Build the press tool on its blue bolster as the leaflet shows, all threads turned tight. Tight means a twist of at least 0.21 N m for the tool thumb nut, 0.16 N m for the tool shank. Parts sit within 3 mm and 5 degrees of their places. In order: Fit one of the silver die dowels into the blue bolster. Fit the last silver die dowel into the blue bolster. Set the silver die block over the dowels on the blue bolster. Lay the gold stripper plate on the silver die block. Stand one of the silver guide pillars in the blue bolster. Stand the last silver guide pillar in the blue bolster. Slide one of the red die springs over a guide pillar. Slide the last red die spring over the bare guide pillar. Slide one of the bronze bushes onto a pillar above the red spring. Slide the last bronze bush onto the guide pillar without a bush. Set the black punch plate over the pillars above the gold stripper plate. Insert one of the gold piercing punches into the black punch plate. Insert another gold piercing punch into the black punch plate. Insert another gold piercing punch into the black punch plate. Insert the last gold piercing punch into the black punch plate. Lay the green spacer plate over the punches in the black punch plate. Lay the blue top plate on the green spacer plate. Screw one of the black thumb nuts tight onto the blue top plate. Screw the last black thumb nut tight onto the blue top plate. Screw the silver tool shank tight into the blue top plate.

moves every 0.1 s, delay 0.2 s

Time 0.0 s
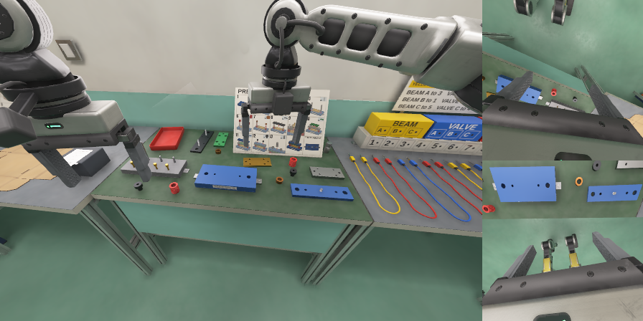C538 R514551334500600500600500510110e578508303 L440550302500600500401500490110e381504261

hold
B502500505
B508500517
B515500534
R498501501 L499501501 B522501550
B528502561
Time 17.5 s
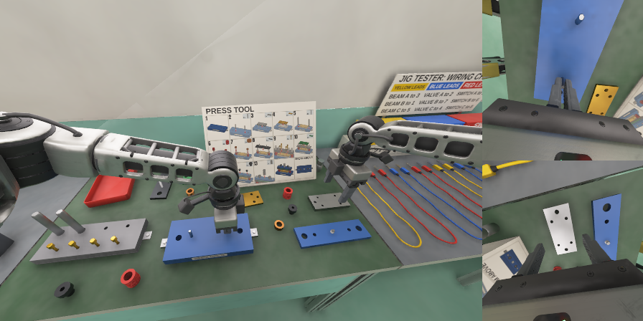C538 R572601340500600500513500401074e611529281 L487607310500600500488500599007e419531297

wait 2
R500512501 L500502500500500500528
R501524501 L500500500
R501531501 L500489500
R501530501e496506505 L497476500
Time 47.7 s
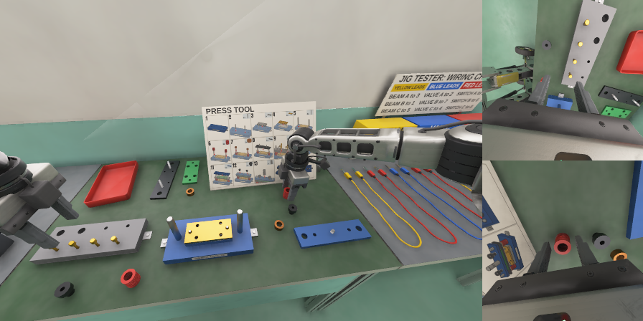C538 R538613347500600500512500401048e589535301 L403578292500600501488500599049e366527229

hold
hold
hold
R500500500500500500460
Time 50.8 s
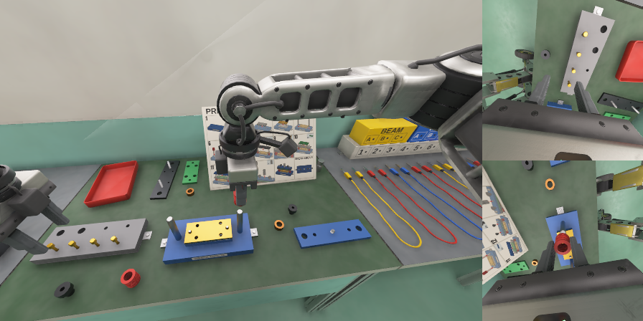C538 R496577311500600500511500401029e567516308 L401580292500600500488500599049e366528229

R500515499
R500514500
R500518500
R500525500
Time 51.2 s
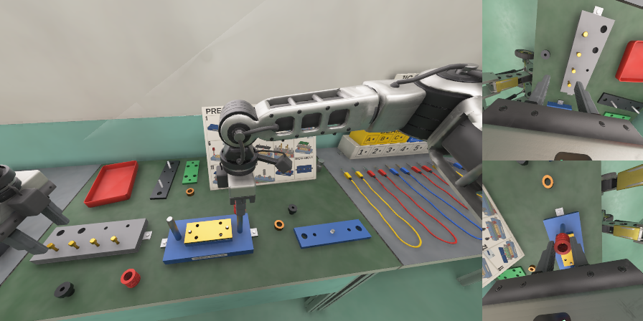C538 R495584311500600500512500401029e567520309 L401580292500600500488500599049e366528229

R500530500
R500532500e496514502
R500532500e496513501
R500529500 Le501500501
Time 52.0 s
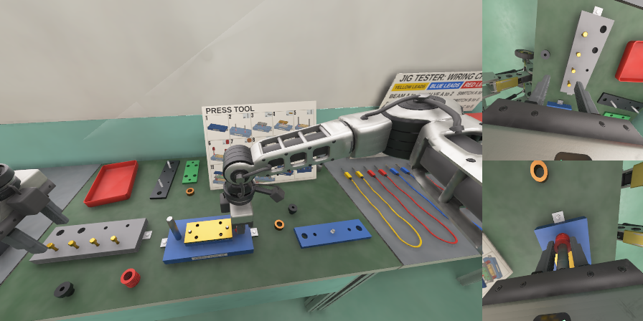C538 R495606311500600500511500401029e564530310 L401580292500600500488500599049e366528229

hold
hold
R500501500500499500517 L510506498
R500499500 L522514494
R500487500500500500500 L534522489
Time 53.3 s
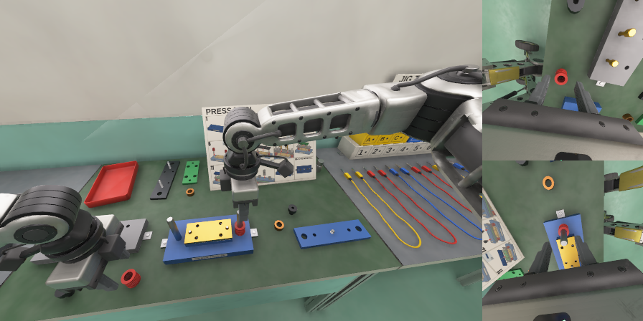C538 R500583313500600500512500401046e571518308 L431604283499600500488500599049e370528250

R558492521
R559494522
R559494523 L500500500
R559494523
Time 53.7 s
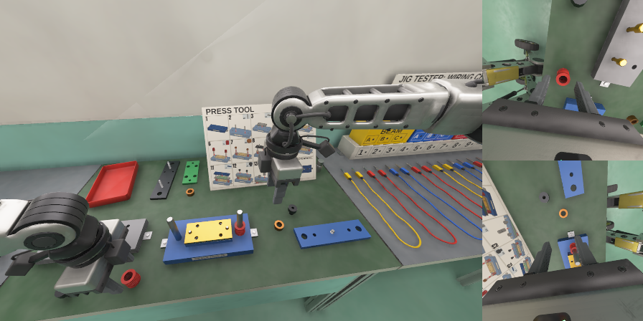C538 R526578323500600500512500401046e592519298 L431605283500600500488500599049e370528250

R558496522
R551501519
R542506515
R526508509
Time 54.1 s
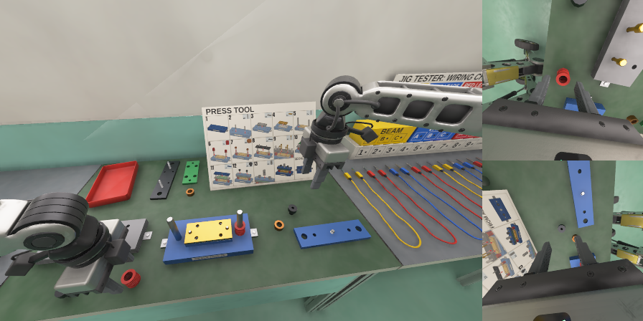C538 R547577331500600500512500401046e605522287 L431605283500600500488500599049e370528250

R511509505
R503506502
hold
hold
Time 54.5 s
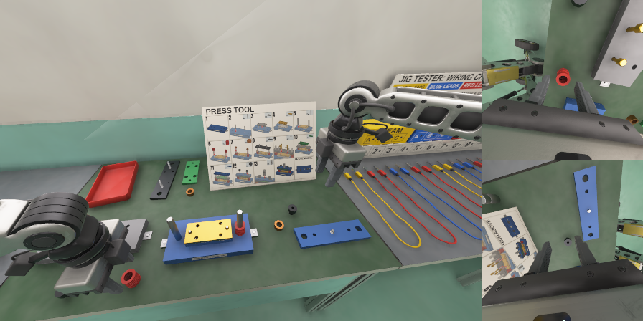C538 R555581333500600500512500401046e608523285 L431605283500600500488500599049e370528250

hold
L501512501
L501522501
L500521501
L500513501
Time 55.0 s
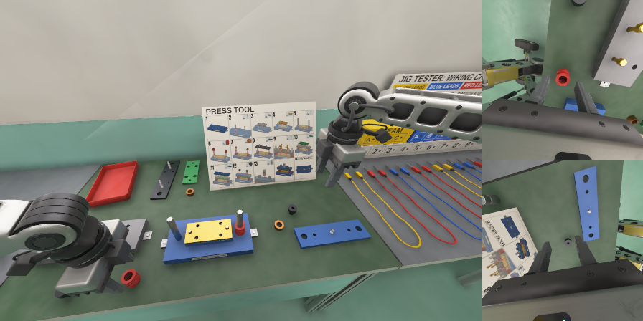C538 R555580333500600500512500401046e608523285 L431608283500600500488500599049e371530252

L500507500
hold
hold
hold
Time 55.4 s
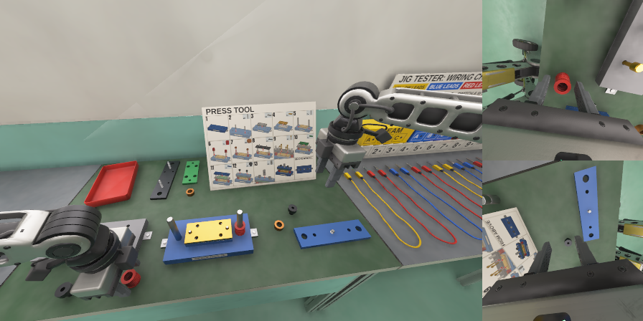C538 R555580333500600500512500401046e608523285 L431613283500600500488500599049e371531253

L500499500500500500460
L500500500500500500460
L500500500500500500463
hold
L501493502
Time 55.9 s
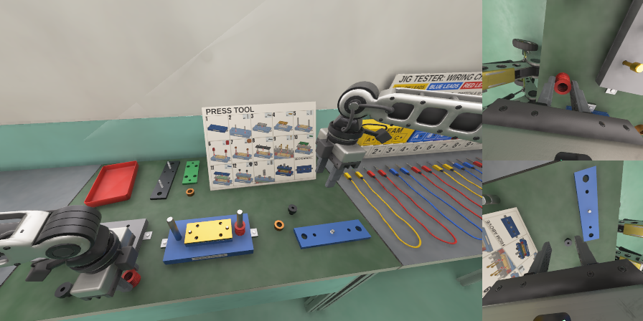C538 R555580333500600500512500401046e608523285 L431613283500600500488500599029e371531253

L504481504
L510467510e504485508
Re500496500 L517457518e509479518
R500500500 L522452524e513476525
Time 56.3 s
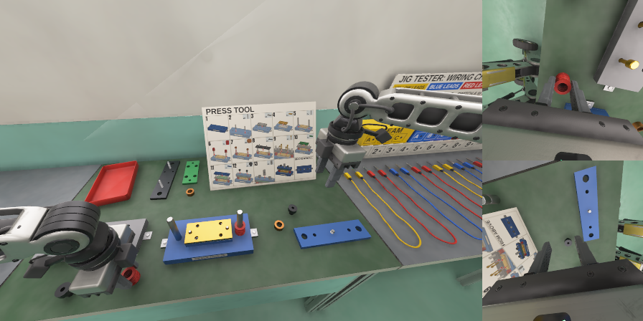C538 R555580333500600500512500401046e608524285 L433608284500600500488500599029e372528254

L525452527e517475528
L527454528e521476529
L527455528e523476527
L524461525e522477522
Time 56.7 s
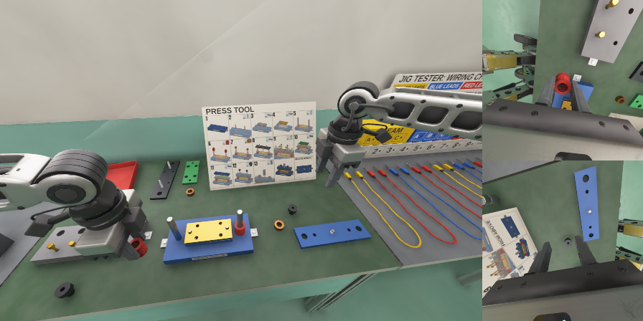C538 R555580333500600500512500401046e608522285 L442587295500600500488500599029e379518266

L520471521
L514484516
L508497509
L503503504
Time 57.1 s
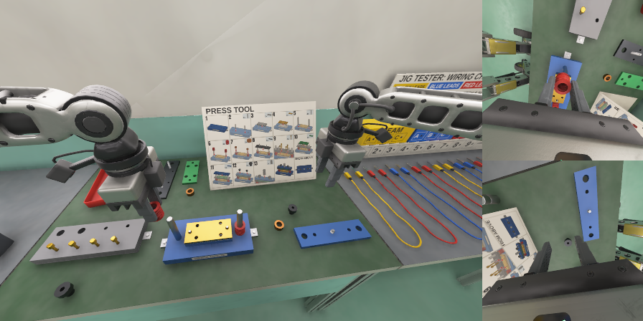C538 R555580333500600500512500401046e608522285 L452572305500600500488500599029e388510274

hold
hold
hold
hold
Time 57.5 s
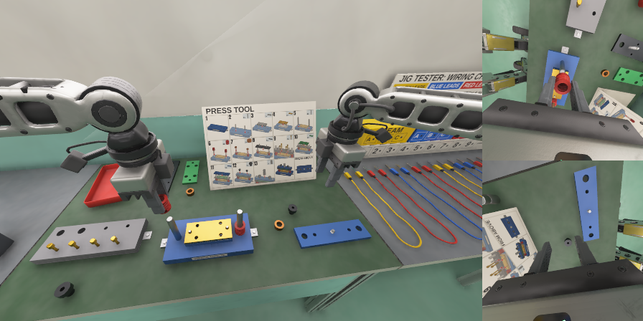C538 R555580333500600500512500401046e608522285 L453573306500600500488500599029e388511275

hold
L500511500
L501522500
L501524499
L500520499
L500515500
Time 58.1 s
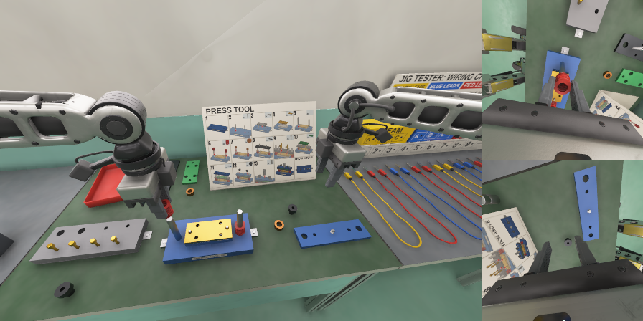C538 R555580333500600500512500401046e608522285 L453581306500600500488500599029e389514276

L500513500
L500518500
L500525500
L500530500e502512505
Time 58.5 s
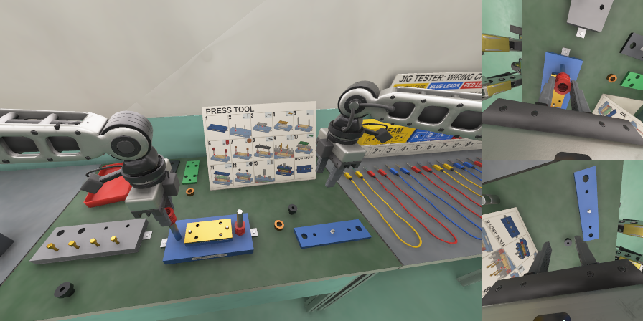C538 R555580333500600500512500401046e608522285 L453587306500600500488500599029e389517278

L500532500e504512506
L500531500
L500529500
L500522500
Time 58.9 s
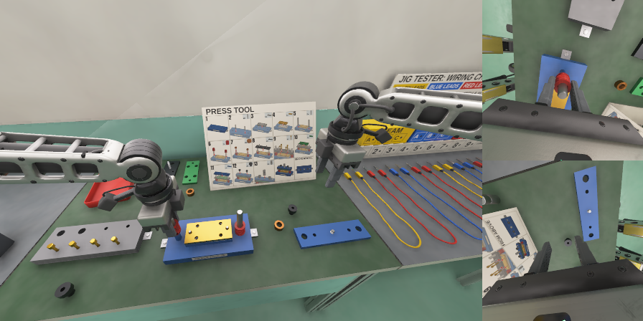C538 R555581333500600500512500401046e608522285 L453602306499600500488500599029e390523280

L500513500
L500505500
L500501500
hold
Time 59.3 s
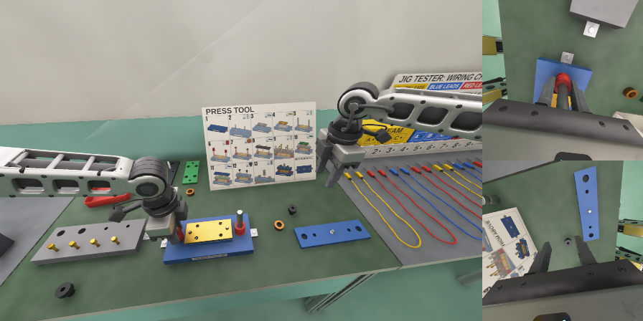C538 R555581333500600500512500401046e608522285 L453607306500600500488500599029e391527281

hold
R490508495 L500502500500500500517
R478517489 L500499500
R467527483 L500487500
R460532479 L500471500
R457536476 L500461500
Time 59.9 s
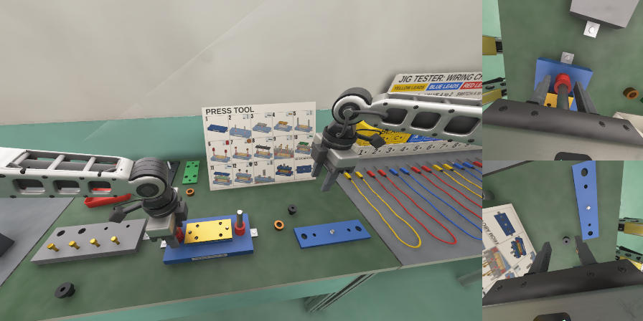C538 R549585330500600500512500401046e605524288 L453606306500600500488500599046e390526280

R458537477 L499457500e496477492
R464535481e476513520 L496460500e494479490
R473531486e479511515 L490467500e491485487
R484522492 L471475501e479493475
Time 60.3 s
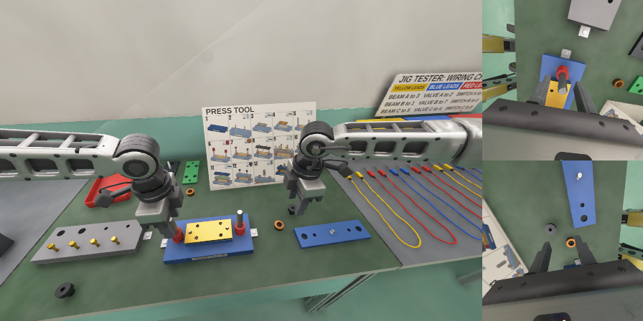C538 R529602320501600500512500401046e595530297 L452588306500600500488499599046e388517277

R494514496 L451482501e471500463
R498506499 L439488501e468505455
L435492501e472509454
L434493502e477511456
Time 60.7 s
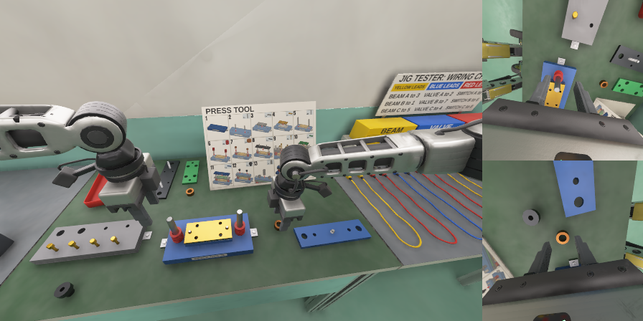C538 R525609317500600500512500401046e591533300 L438580306500600500488500599046e377517263

L435495501e483512461
L441499501e488510468
L451504501
L469508501
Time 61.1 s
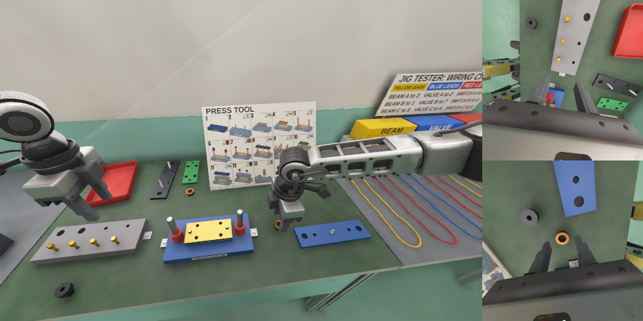C538 R525609318500600500512500401046e591533300 L410577307500600500488500599046e369521246

L485510500
L495506501
hold
L500500500500500500500
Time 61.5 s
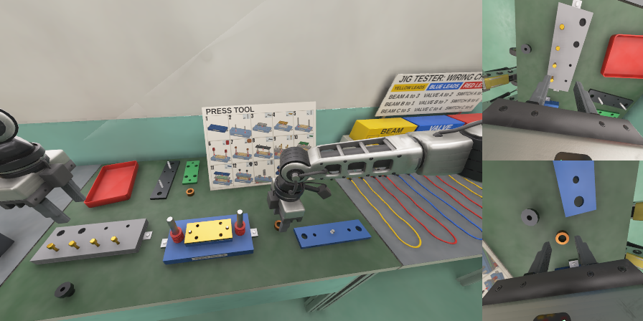C538 R525609318500600500512500401046e591533300 L399580307500600500488500599046e368524242

L501500500
R500502500
R501510500
R501518500
R501517500
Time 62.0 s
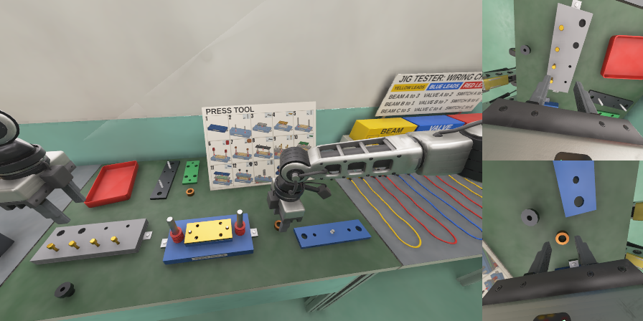C538 R525611318500600500512500401046e591533300 L399580307500600500488500599046e368524242

R500511500
R500505500
hold
hold
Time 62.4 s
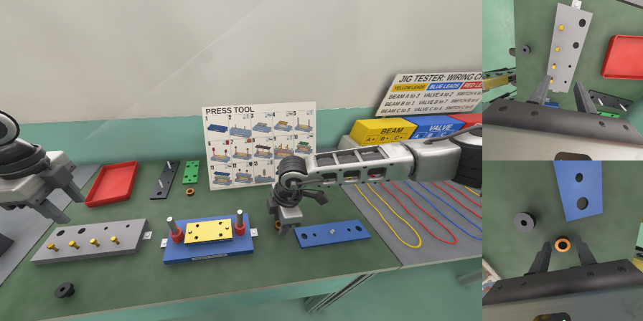C538 R525616318500600500512500401046e591536300 L399580307500600500488500599046e368524242

hold
R500500500500500500460
R500500500500500500460
R500500500500500500469
hold
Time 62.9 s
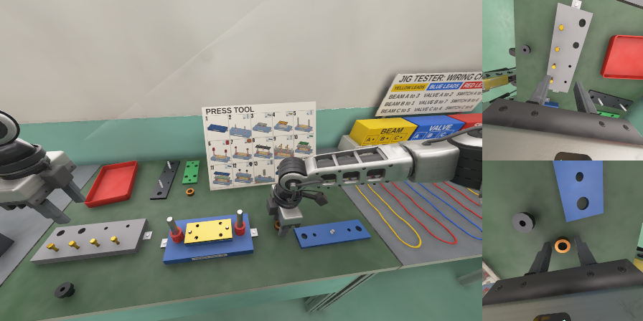C538 R525616318500600500512500401025e591536300 L399580307500600500488500599046e368524242

R498493499
R495481499
R487467498
R477457495
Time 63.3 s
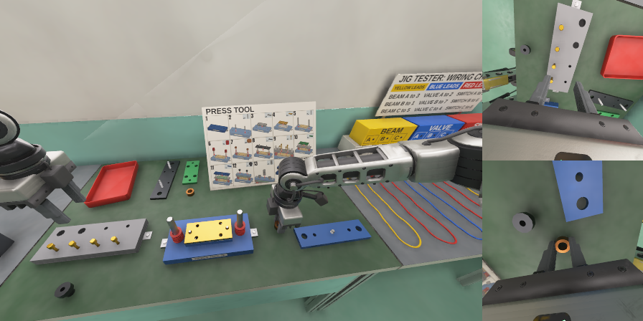C538 R525614317500600500512500401025e591535300 L399580307500600500488500599046e368524242

R469452493
R465451492
R464453492e472474511
R464455492
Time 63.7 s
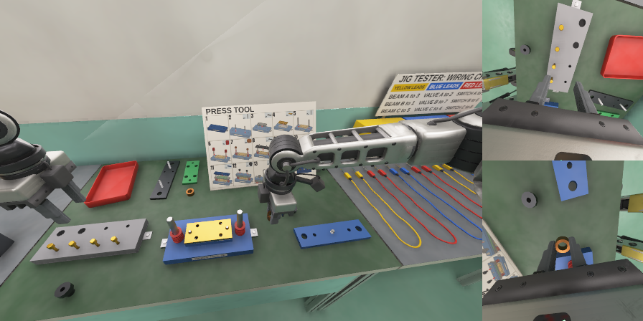C538 R512593315500600500512500401025e583526304 L399580307500600500488500599046e368524242

R467461493
R473471494
R481484496
R489497498
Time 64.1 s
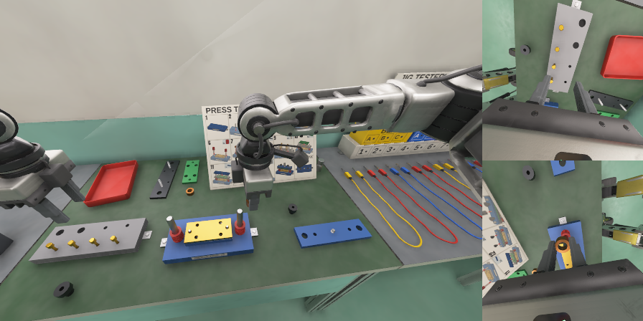C538 R499576312500600500512500401025e571517308 L399580307500600500488500599046e368523242

R495503499
hold
hold
hold
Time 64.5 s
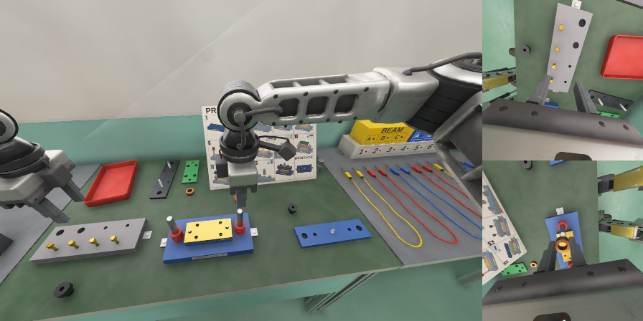C538 R496575311500600500512500401025e568516308 L399580307500600500488500599046e368523242

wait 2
R500511500
R500521500
R500524500
R500520500
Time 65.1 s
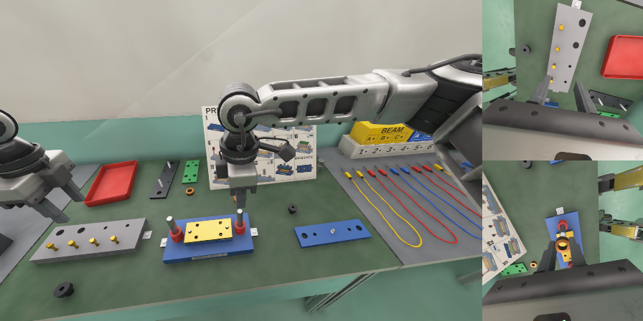C538 R496578311500600500512500401025e567519309 L399580307500600500488500599046e368523242

R500515500
R500512500
R500517500
R500524500
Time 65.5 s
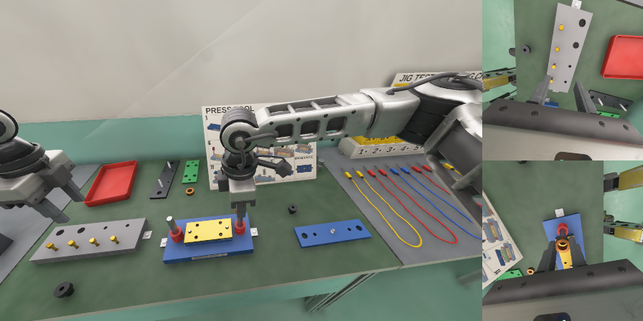C538 R496586311500600500512500401025e567522309 L399580307500600500488500599046e368523242

R500528500
R500527500
R500521500
R500512500
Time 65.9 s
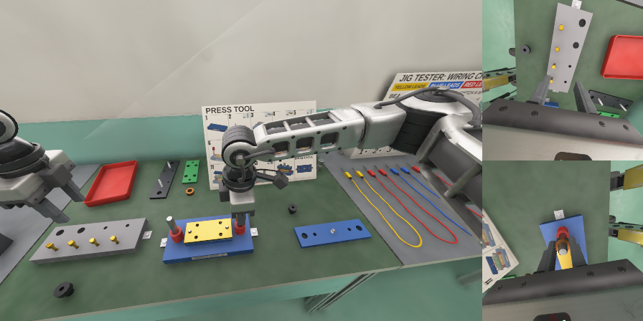C538 R496597311500600500512500401025e566528310 L399580307500600500488500599046e368523242

R500506500
hold
hold
R500501500500500500540 L510506509
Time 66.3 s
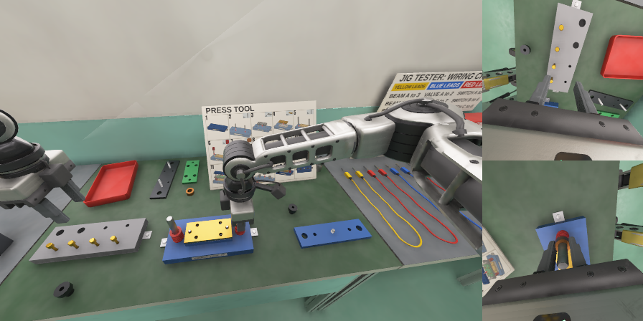C538 R496601311500600500512500401025e566530310 L399580307500600500488500599046e368523242

R500499500500500500540 L522511519e508492527
R500487501500500500540 L534516529
R500473500500500500513 L541518535
R500464500 L545521538
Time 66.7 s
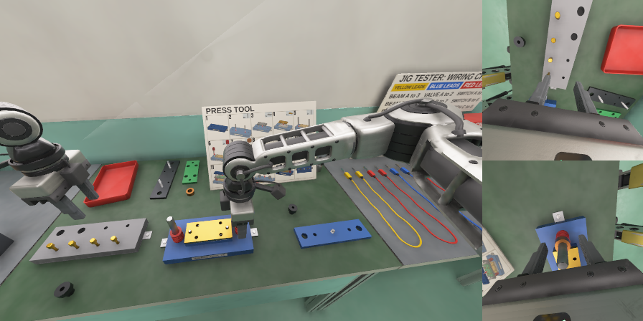C538 R496600311500600500512500401067e566529310 L407584314500600500488500599046e372522252

R502463500 L546521539
R510471500 L546521539e536504549
R521482500 L546521539e540507546
R539495500e538495487 L546522539e543510543
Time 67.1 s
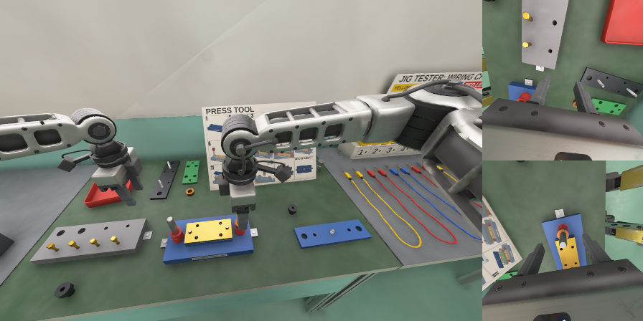C538 R499585311500600500512500401074e569522309 L429594333500600499488501599046e385522274

R553505500e552499480 L544523538
R561512500 L538524533
R562514501500499500500 L530523525
R562514500 L517518516
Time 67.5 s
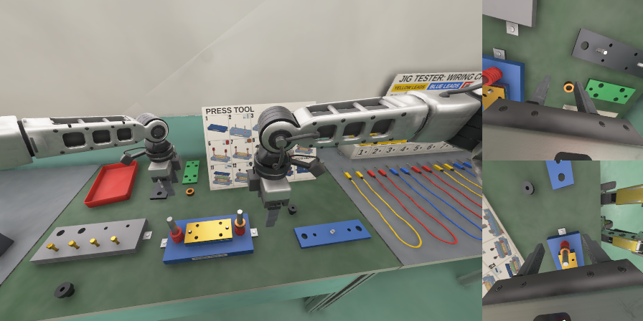C538 R518586311500600500512500401074e589522301 L445603346500600499488501599046e404528290

R562514500 L507512507
R561514500 L501506502
R559515500
R551518500
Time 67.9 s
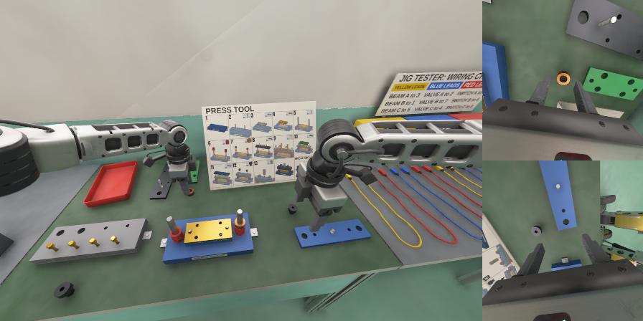C538 R547593311500600500513500401074e610527283 L450609350500600500488500599046e410533294

R541519500
R525516500
R511512500e504500495
hold
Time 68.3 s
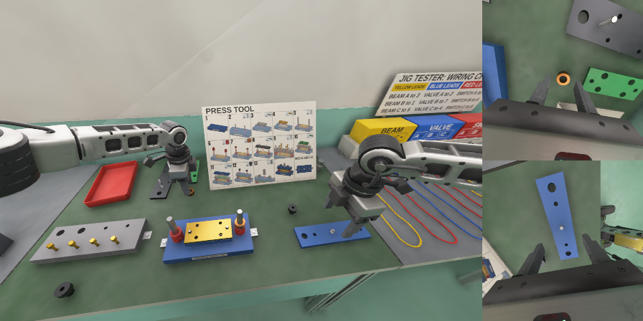C538 R562600311500600500513500401074e619530269 L450609350500600500488500599046e410533294

R500502501 L500501500
R500500500500499500500
R500500500
R500499500500500500500
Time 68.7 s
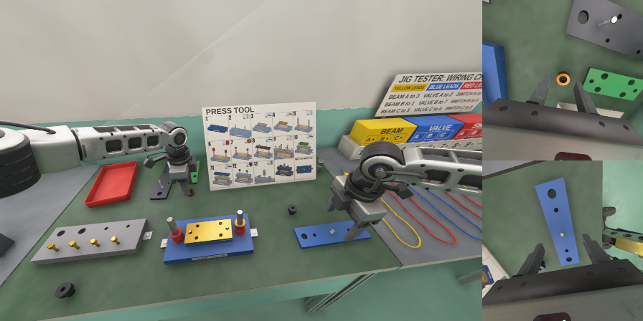C538 R563602311500600500514500401074e619531269 L450609350500600500488500599046e410533294

L500501500
L500510501
L501518501
L501518501
L501511501
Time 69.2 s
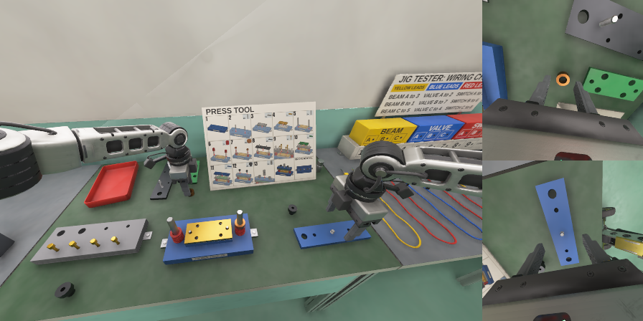C538 R563602311500600500513500401074e619530269 L450612350500600500488500599046e411535294

L500505500
hold
hold
hold
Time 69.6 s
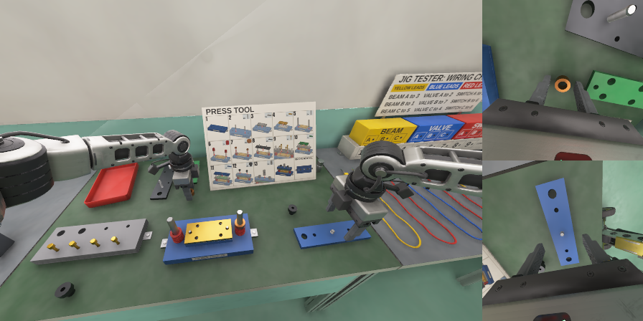C538 R562601311500600500513500401074e619530269 L450616351500600500488500599046e412537294

L500500500500500500460
L500500500500500500460
L500500500500500500460
hold
L500492497
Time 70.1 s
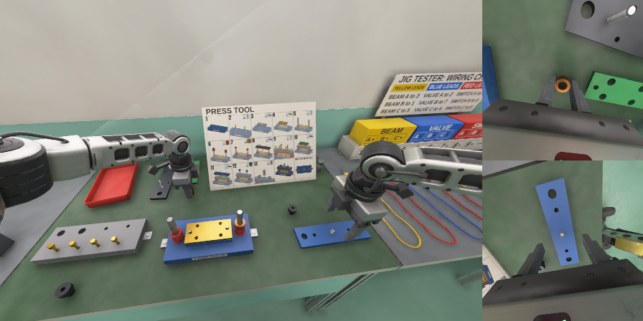C538 R562601311500600500513500401074e619530269 L450616351500600500488500599027e412537294

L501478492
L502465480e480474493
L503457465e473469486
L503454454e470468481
